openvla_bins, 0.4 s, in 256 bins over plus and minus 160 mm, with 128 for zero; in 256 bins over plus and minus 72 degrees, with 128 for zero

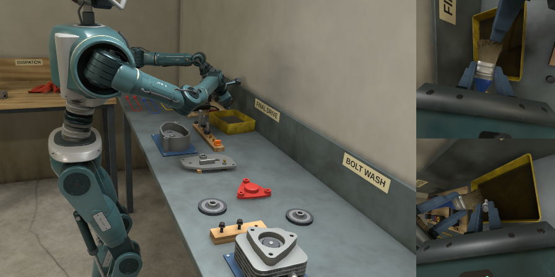R 86 -162 1719, 28 40 87, 45 75 -49, 12. L 71 -200 1783, 54 81 21, -84 55 3, 38. Base. Camera 606, 5 -93 -37

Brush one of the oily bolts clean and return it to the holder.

128 128 128 128 128 128 0 128 129 127 128 128 128 64 128 128 128
